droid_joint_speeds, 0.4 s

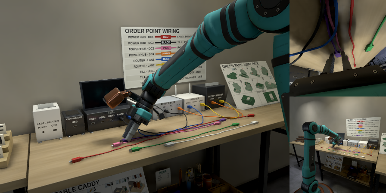R joints -8 10 108 39 66 -105, 695 216 19, -6 57 -82, -100 -10 0, 23. Camera -97 413 330, 93 -32 -19, -34 -94 -5

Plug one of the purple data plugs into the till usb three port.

[0.00, -0.02, -0.04, 0.00, 0.02, 0.09, 1.00]
